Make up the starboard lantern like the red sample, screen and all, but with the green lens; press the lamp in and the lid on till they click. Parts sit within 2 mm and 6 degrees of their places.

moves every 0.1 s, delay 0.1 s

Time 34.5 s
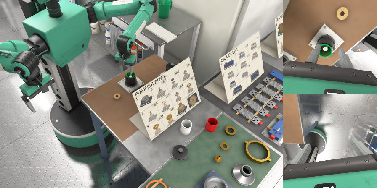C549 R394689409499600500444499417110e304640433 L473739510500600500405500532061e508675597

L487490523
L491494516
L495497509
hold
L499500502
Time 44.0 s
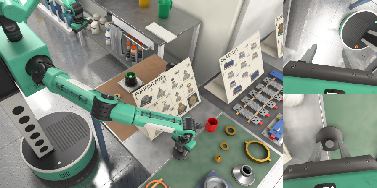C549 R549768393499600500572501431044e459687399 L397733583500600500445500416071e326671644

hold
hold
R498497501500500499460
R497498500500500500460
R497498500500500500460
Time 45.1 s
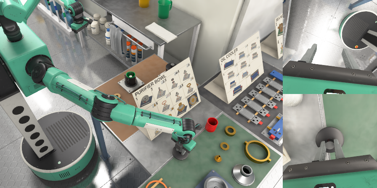C549 R549769393500600500572501431023e459688399 L397733583500600500445500416071e326671644

R497461501
R497454501
R497448501e497482500
R497446502
R495444505
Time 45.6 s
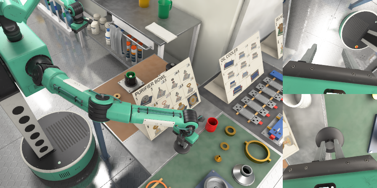C549 R549750393500600501572500431023e456682396 L396733583500600500445500416071e326671644

R493444509
R491444513
R488446517
R485450523
R483453527
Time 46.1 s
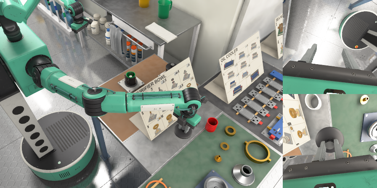C549 R546721398500600500572500431023e452672395 L397733583500600500445500416071e326671644

R481456531e491478501
R479459535e491478502
R477462539e491480502
R476466540e492483502
R475469542e493483503
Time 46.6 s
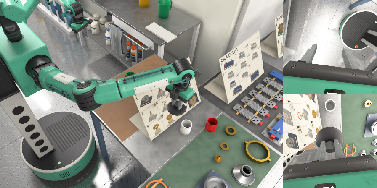C549 R536699415500600499572499431023e446661394 L396733583500600500445500416071e326672644

R475471543e494482505
R475473544e495481508
R474475545e496482509
R473480546e496482510
R473485547
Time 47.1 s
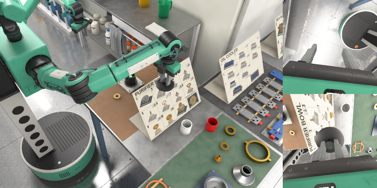C549 R523684437500600499572499430023e442652396 L396733583500600500445500416071e326672644

R472491548
R471497550
R472504549
R472509549
R473515547
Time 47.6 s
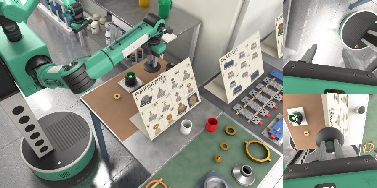C549 R509681462501600499572499430023e440644401 L396733583500600500445500416071e326671644

R473520546
R474524545
R475527544e507490520
R476528543e508490523
R476530543e510491525
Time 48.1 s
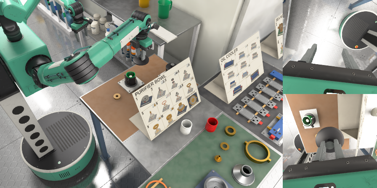C549 R496692486501600499572499431023e443639409 L397733583500600500445500416071e326671644

R477533540e512494526
R478536538e513495528
R480540535e514497529
R482543532e517502529
R484547526e523515523
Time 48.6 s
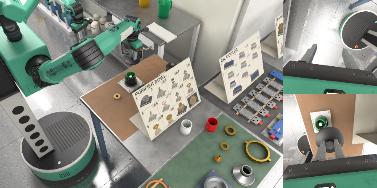C549 R484711506501600499572499431023e448635423 L396733583500600500445500416071e326671644

R487550521e524519521
R491550514e520516521
R494546509e516512520
R496536505
R498525502501500500500e512513508
